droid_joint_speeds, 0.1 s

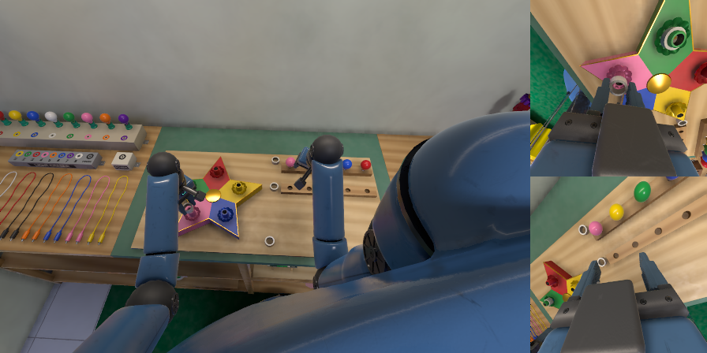R joints 26 -1 128 0 -103 28, 439 -389 961, 37 -17 -91, -77 -60 -20, 72. L joints -23 26 82 0 -107 49, 543 16 892, 0 0 -100, 44 -90 0, 32. Torso joints 701. Base. Camera 93 -35 1617, 49 -27 -83, -48 -88 0

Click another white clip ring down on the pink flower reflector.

[0.01, 0.00, -0.01, 0.01, 0.00, -0.01, 0.24, -0.02, 0.01, -0.04, 0.00, 0.03, 0.02, 0.75, 0.000, 0.000, 0.000, 0.00]
